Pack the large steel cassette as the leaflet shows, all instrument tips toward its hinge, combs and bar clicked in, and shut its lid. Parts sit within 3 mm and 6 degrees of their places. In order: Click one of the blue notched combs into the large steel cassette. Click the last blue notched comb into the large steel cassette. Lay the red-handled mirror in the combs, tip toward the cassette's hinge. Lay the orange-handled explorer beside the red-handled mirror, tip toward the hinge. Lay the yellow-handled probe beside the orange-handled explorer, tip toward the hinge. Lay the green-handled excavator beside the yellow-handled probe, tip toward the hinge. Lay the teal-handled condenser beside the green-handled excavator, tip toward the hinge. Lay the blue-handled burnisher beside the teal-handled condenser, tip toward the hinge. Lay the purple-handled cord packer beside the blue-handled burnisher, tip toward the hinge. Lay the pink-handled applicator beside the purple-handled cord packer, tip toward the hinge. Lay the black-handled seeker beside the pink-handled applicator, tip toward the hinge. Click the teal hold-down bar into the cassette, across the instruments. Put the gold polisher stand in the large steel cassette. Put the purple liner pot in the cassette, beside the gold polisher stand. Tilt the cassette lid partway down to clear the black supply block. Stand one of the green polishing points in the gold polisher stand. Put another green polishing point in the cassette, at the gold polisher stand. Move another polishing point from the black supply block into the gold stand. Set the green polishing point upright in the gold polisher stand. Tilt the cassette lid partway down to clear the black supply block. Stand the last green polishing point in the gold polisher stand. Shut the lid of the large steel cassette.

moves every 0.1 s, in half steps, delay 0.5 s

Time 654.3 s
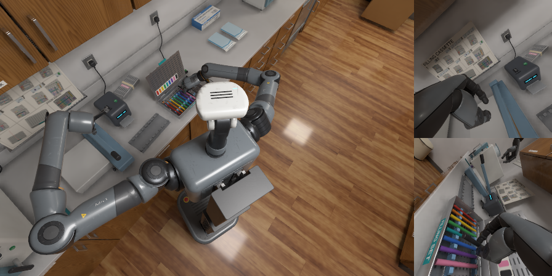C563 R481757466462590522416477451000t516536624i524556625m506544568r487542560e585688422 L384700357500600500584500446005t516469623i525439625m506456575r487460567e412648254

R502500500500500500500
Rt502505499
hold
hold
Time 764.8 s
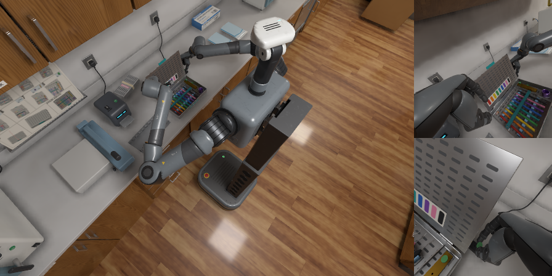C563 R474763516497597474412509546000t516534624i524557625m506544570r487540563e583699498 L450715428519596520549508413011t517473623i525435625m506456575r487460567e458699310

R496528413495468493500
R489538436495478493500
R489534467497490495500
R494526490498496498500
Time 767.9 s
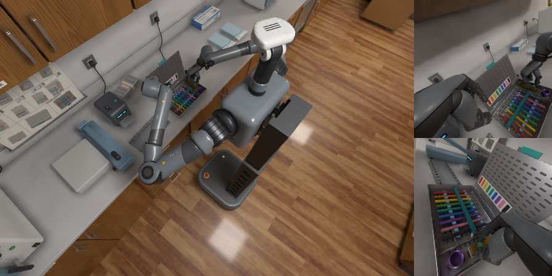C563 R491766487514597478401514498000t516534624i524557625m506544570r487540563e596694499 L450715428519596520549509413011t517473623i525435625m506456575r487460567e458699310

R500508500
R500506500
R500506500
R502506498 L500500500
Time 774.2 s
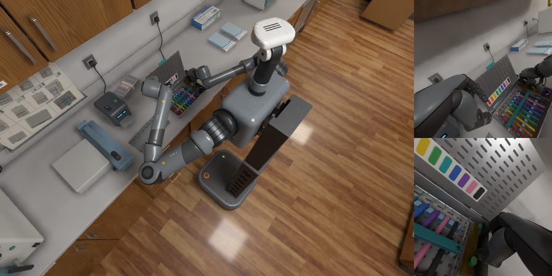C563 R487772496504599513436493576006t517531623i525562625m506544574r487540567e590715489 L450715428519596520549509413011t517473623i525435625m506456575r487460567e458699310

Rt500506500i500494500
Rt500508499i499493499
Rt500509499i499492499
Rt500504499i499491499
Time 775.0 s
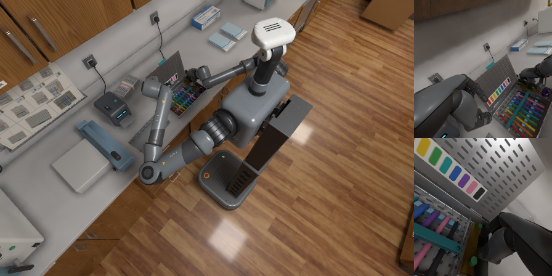C563 R487772495503599513436492576002t517533625i525559626m506544574r487540567e590715489 L450715428519596520549509413011t517473623i525435625m506456575r487460567e458699310

Rt501515497i499489496m500500497r500500497
Rt501513497i499491498m500500497r500500497
hold
Rm500500497r500500497
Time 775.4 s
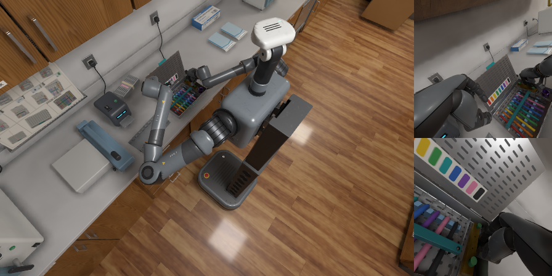C563 R487772496503599513436492576001t517533625i524556627m506544574r487540566e590715489 L450715428519596520549509413011t517473623i525435625m506456575r487460567e458699310

hold
R502506502
R502504502m500500498r500501499
R501502504
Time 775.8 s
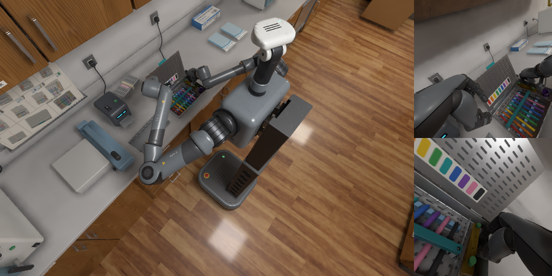C563 R487772495503599513436492576000t517534625i524555625m506544570r487540562e590715489 L450715428519596520549509413011t517473623i525435625m506456575r487460567e458699310

R501500504
R501496504
R501494504
R502492502
R502490502
R502488502
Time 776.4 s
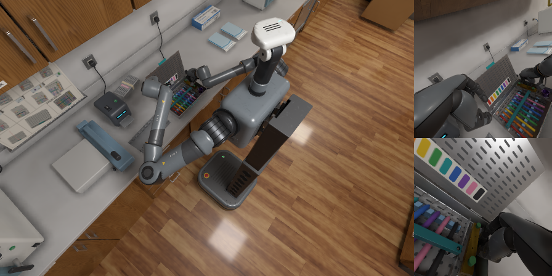C563 R487772495503599513436492576000t517534625i524555626m506544566r487541559e590715489 L450715428519596520549509413011t517473623i525435625m506456575r487460567e458699310

R499486504
R499486504
R502488502
R502490502e499490506
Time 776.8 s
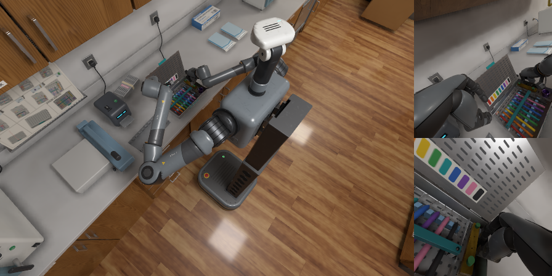C563 R487771495504599512436493577000t517535625i524555626m506544566r487541559e590715489 L450715428519596520549509413011t517473623i525435625m506456575r487460567e458699310

R502490502
hold
R502494502
hold
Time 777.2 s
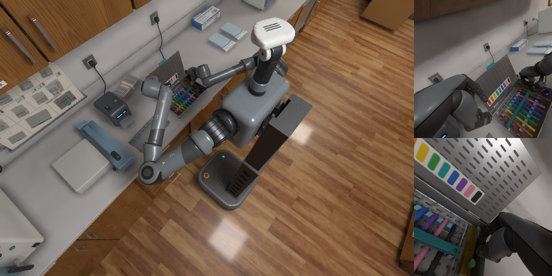C563 R487769495503599512436493576000t517535625i524556626m506544566r487541559e590715489 L450715428519596520549509413011t517473623i525435625m506456575r487460567e458699310

hold
hold
hold
hold
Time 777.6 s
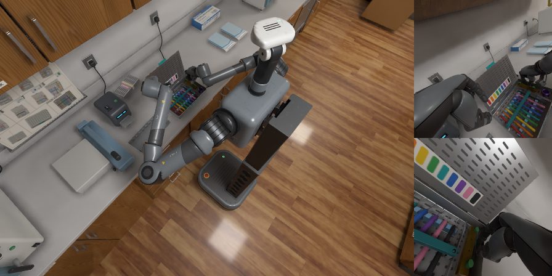C563 R487768495504599512436493576000t517536625i524556626m506544566r487541559e590713490 L450715428519596520549509413011t517473623i525435625m506456575r487460567e458699310

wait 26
Ri499490496
hold
hold
hold
hold
hold
hold
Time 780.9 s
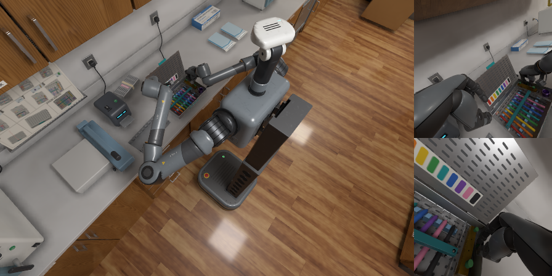C563 R487767495504599512436493576000t517536625i524556626m506544566r487541559e590713490 L450715428519596520549509413011t517473623i525435625m506456575r487460567e458699310

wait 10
R499488504
R500480502
R500474502
R502472502
R505466505500494500500
R512464511500484500500
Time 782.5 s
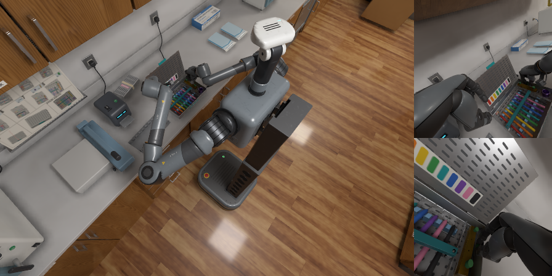C563 R487767495504599512436493576000t517536625i524555626m506544566r487541559e590713490 L450715428519596520549509413011t517473623i525435625m506456575r487460567e458699310

R526472520500472500500t504510497
R541482529500462500500
R548492535500456500500
R548504535498454502500
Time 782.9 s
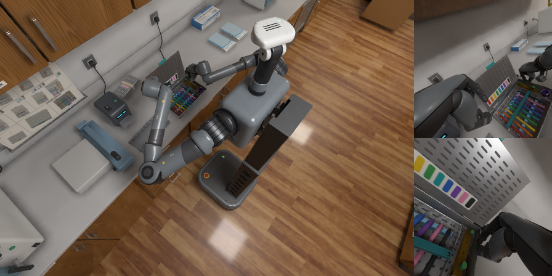C563 R488762496504599513436493576000t515536624i524555626m506544566r487541559e590712491 L450715428519596520549509413011t517473623i525435625m506456575r487460567e458699310

R546514532498454502500e562430505
R544520532500456500500
R540530531500462500500
R535538526498466502500
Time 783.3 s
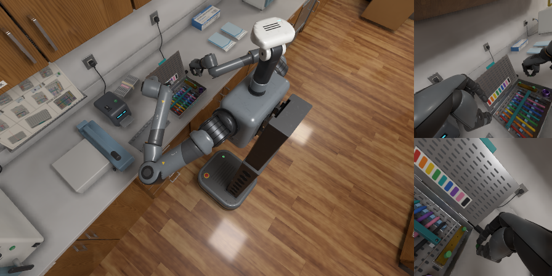C563 R494756500501599514420492559000t515537624i524555625m506544566r487541559e601704494 L450715428519596520549509413011t517473623i525435625m506456575r487460567e458699310

R528546520498474502500t505510498
R517546514500486500500t501507498r500501500
R507538504500494500500i500494498m500501499r500501499
R502522500m500501498r500501498
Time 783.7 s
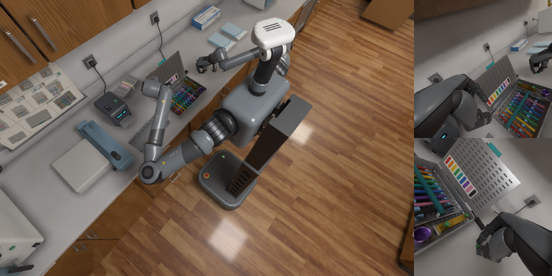C563 R503759508496599513405492529000t515537624i524555625m506544566r487541559e614690495 L450715428519596520549509413011t517473623i525435625m506456575r487460567e458699310

hold
hold
hold
Rt501502499i500497499
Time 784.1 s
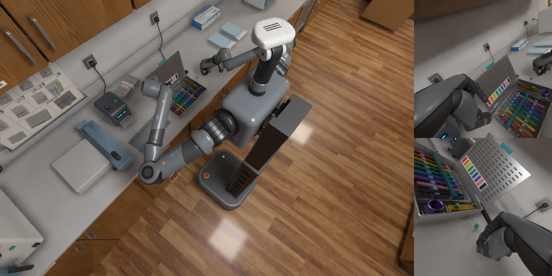C563 R508769511493599512401492514000t517541623i524551624m506544566r487542559e617687495 L450715428519596520549509413011t517473623i525435625m506456575r487460567e458699310

R500502500m500499502r500500502
R500508498i500498499m500499503r500499503
R498512498m500499504r500499503
R498508500r500499502
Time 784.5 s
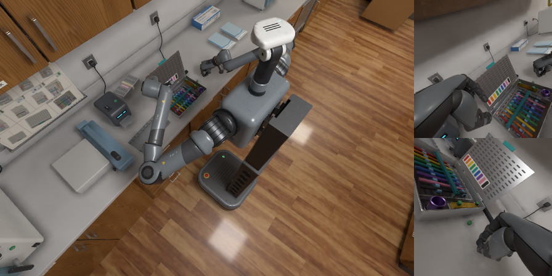C563 R508771511493599512401491513000t516542623i524551624m506545564r486542557e617688495 L450715428519596520549509413011t517473623i525435625m506456575r487460567e458699310

R500504500t501502499
Rt500497500i500503500m500500503r500499503
Rt500490501i501510501m500500505r500499505
Rt501488501i501513501m500500506r500499506
hold
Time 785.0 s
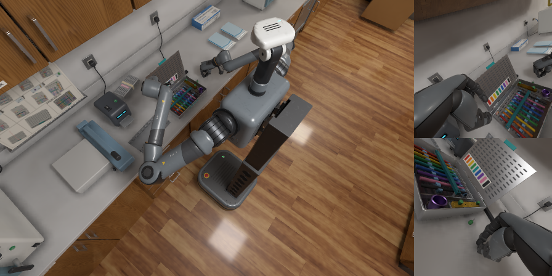C563 R508772511493599512401491513000t516541623i524552624m506544567r487542560e616690494 L450715428519596520549509413011t517473623i525435625m506456575r487460567e458699310

hold
Rt500498500
hold
hold
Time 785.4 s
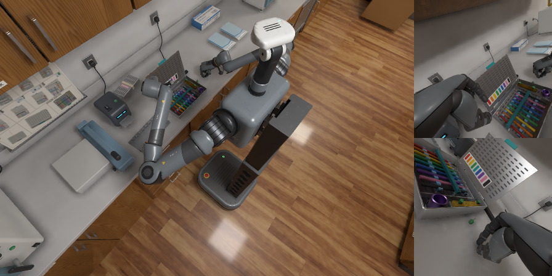C563 R508773511493599512401492513000t516538623i524555624m506543571r487540563e616690494 L450715428519596520549509413011t517473623i525435625m506456575r487460567e458699310

hold
R500496500
R500488500
R500478500
R502470500
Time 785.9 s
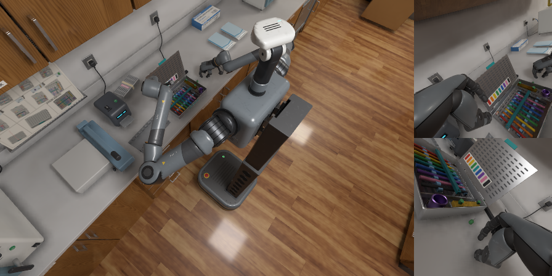C563 R508773511493599512401492513010t517528624i525565625m506544574r487540567e616690494 L450715428519596520549509413011t517473623i525435625m506456575r487460567e458699310

R500466500
R500472502
R500480500
hold
hold
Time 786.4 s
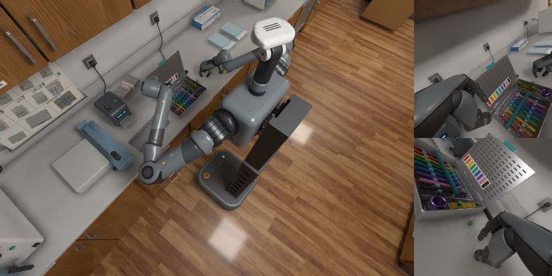C563 R508770511493599512401492513010t517528624i525565625m506544574r487540567e617688495 L450715428519596520549509413011t517473623i525435625m506456575r487460567e458699310

hold
R496496499494504501500t500501500i500499500
R492494498489512502500
R486496497481524504500
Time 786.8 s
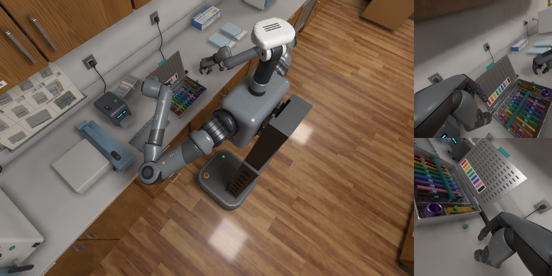C563 R508764511493599512401491513010t517528624i525565625m506544574r487540567e618684495 L450715428519596520549509413011t517473623i525435625m506456575r487460567e458699310

R483498494472536506500
R481500492468542507500
R482504490468544507500
R482504488467544509500
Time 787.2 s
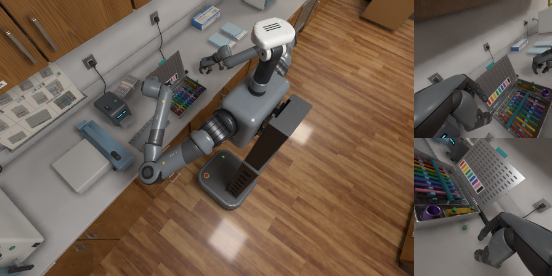C563 R508764511493599509402491516009t517528624i525564625m506544574r487540567e617684495 L450715428519596520549509413011t517473623i525435625m506456575r487460567e458699310

R483504486467544511500
R483508484466544513500
R485510483466542513500e506544481
R489510483471536512500e506538481
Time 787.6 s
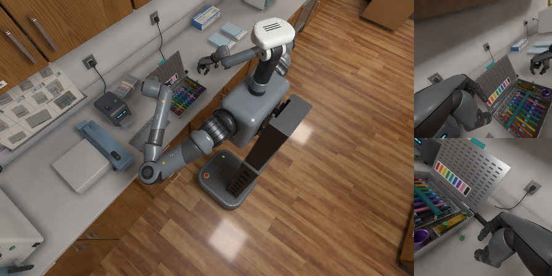C563 R504763509488599490410493543008t517529624i525564625m506544574r487540567e617688495 L450715428519596520549509413011t517473623i525435625m506456575r487460567e458699310

R491510486477530511500
R492508488484520509500
R495508493489512506500
hold
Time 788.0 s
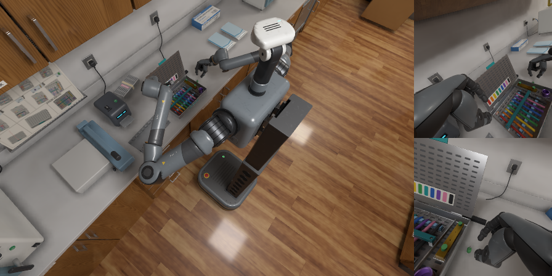C563 R500765505473592472430501571008t517529624i525564625m506544574r487540567e617697492 L450715428519596520549509413011t517473623i525435625m506456575r487460567e458699310

hold
hold
hold
hold
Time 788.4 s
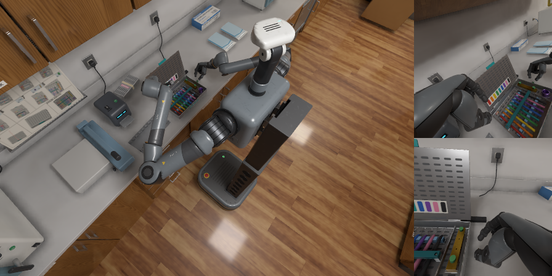C563 R497766502460584464444509583008t517529624i525564625m506544574r487540567e618705488 L450715428519596520549509413011t517473623i525435625m506456575r487460567e457699310

R500512498
R500526498
R500530498
R500528500
R500522500
R500516500
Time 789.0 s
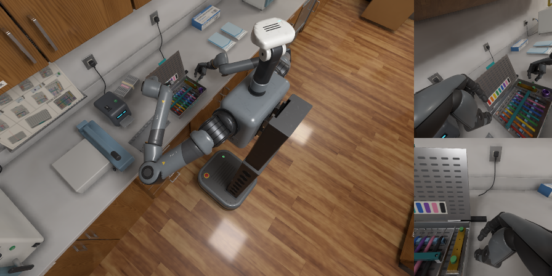C563 R497767502459584463445510583008t517529624i525564625m506544574r487540567e618706487 L450715428519596520549509413011t517473623i525435625m506456575r487460567e457699310

hold
hold
Rt499503500i499496500
R500504500t499505500i499494500
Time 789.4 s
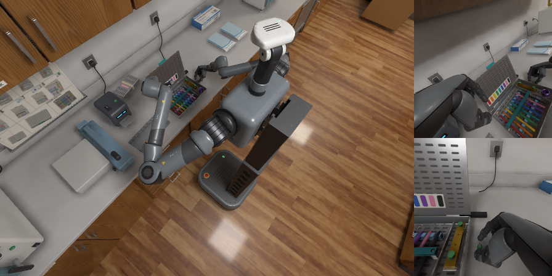C563 R497773502459584463445510583008t517529624i525564625m506544574r487540567e617710485 L450715428519596520549509413011t517473623i525435625m506456575r487460567e457699310

Ri499493500
R500506500t499507499i499493499
Rt499507499i499493499
Rt499505500
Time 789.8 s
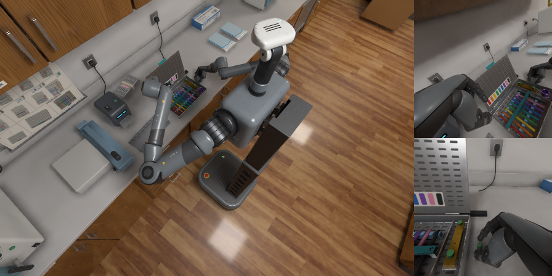C563 R497774502459584463445510583008t518529624i525564625m506544574r487540567e617711485 L450715428519596520549509413011t517473623i525435625m506456575r487460567e457699310

Rt500506498i500496498r500500499
Rt500507498i500496498m500500497r500500497
hold
Rm500500497r500500497
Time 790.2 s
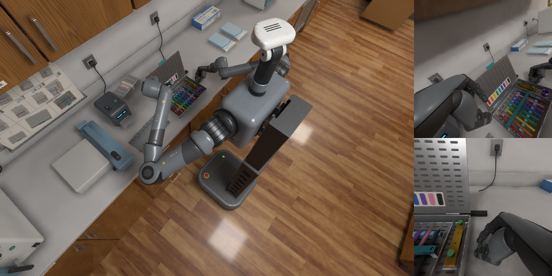C563 R497774502459584463445510583002t518531624i524556625m506544574r487540567e617711485 L450715428519596520549509413011t517473623i525435625m506456575r487460567e457699310

Rm500500497r500500497
hold
hold
R500502502m500500498r500501499
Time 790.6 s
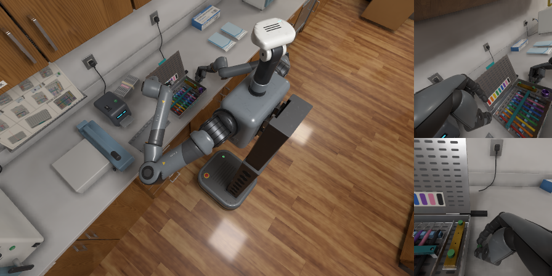C563 R497774502459583463445510583001t518532624i524555625m506544573r487540565e617711485 L450715428519596520549509413011t517473623i525435625m506456575r487460567e458699310

R500496502
R502492502504500499500
R503490505507500497500t501505499
R509492508515502489500
R512492513523502480500m500500501
R514494519530500474500e485490513
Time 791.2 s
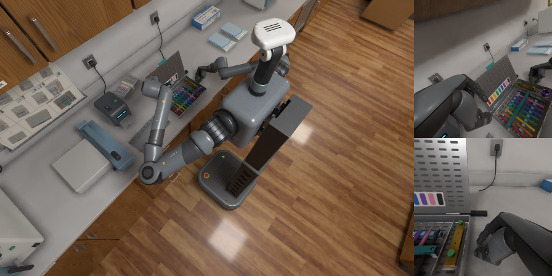C563 R497774502459584463445510583001t518532624i524555625m506544569r487540561e617711485 L450715428519596520549509413011t517473623i525435625m506456575r487460567e458699310

R515494524535500471500e480488516
R517496524535500469500
R520498523538500467500
R520498523538500467500
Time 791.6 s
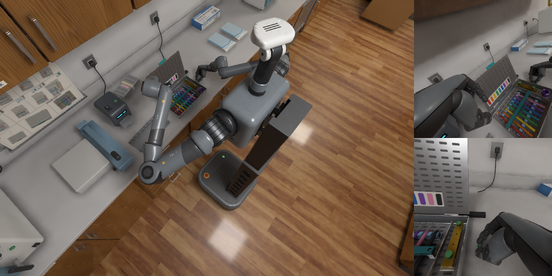C563 R498772503463587468446507584000t516533624i524555625m506544568r487541561e617710485 L450715428519596520549509413011t517473623i525435625m506456575r487460567e457699310

R518498522537500469500
R518498522537500469500
R518500522538500467500
R518502522538500467500e463506508
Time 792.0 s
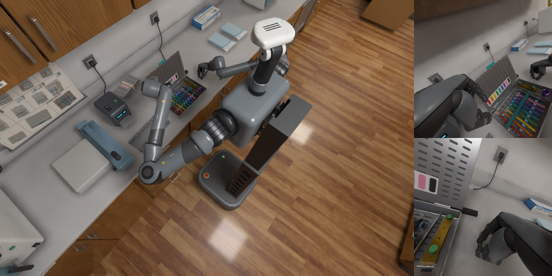C563 R502772509482598491447498585000t516533624i524555625m506544569r487541561e613708488 L450715428519596520549509413011t517473623i525435625m506456575r487460567e458699310

R518502522537498469500
R516502522533498472500t502505499
R513502517528500475500
R510504510520500482500
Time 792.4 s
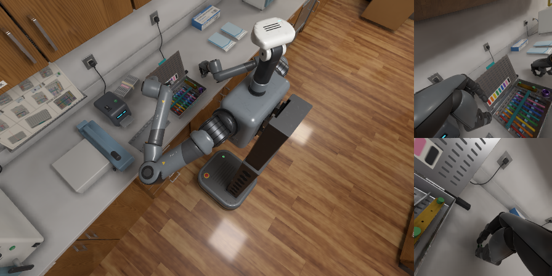C563 R507771514506598519446487583000t516533624i524555625m506544569r487541561e607710489 L450715428519596520549509413011t517473623i525435625m506456575r487460567e458699310

R507504506512498490500
R503508503505500495500
R502510502
hold
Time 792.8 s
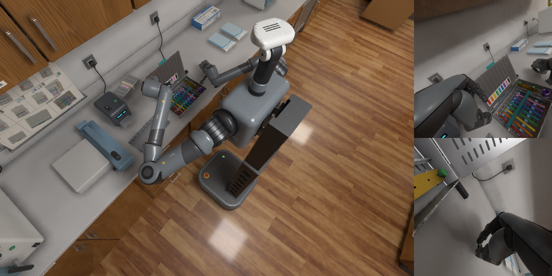C563 R512771520527585544441478578000t516533624i524555625m506544569r487541561e601711490 L450715428519596520549508413011t517473623i525435625m506456575r487460567e457699310

Rt502504499i500497499
Rt501501500i500499500
Rt500499500i500501500
Rt500498500i500501500
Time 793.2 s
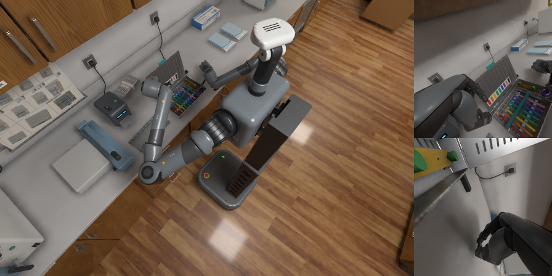C563 R514772522535577553439476575000t517533624i524555625m506544569r487541561e598713490 L450715428519596520549509413011t517473623i525435625m506456575r487460567e457699310

Rt500498500i500502500
Rt500497500i500502500
Rt500494500i501506500m500500501r500500501
Ri501506500m500500503r500499503
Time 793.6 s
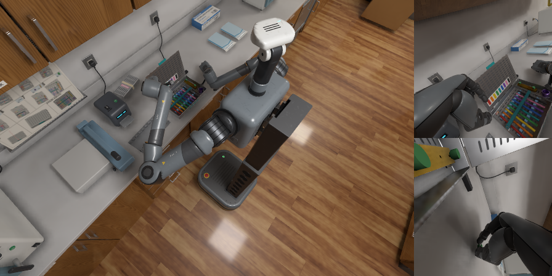C563 R514773522535577553439476576000t517533624i524556625m506544569r487541561e598713490 L450715428519596520549509413011t517473623i525435625m506456575r487460567e457699310

Rt500495500m500500504r500499504
Rm500500504r500500504
R500500500t501497500m500500503r500500503
R500488500
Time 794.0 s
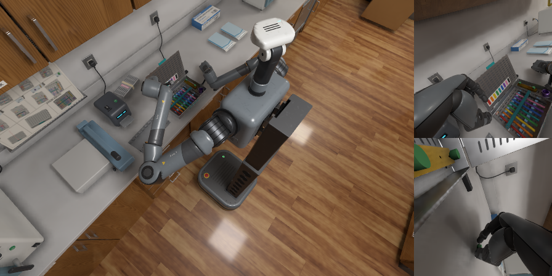C563 R514773522535577553439476576003t517531624i524558625m506544569r487541561e598713490 L450715428519596520549509413011t517473623i525435625m506456575r487460567e457699310

R500476500t501498500
R502472500t500502500
R502474500t500503500
R500486500t500503500
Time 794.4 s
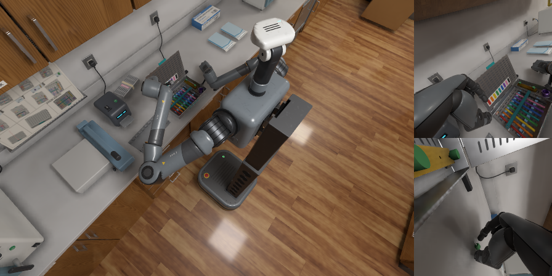C563 R514773522535577553439476576010t516527624i525564625m506544573r487540565e598713490 L450715428519596520549509413011t517473623i525435625m506456575r487460567e457699310

hold
R500500500
hold
hold
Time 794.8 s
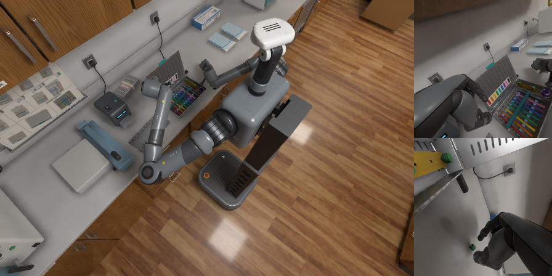C563 R514769522535578553439476575012t517525624i525564625m506544574r487540566e598712491 L450715428519596520549509413011t517473623i525435625m506456575r487460567e457699310

R503492503495502505500t500502500i500499500e509486506
R507486508485504511500
R510484512473506519500
R511486515462508526500
R511486515454510533500
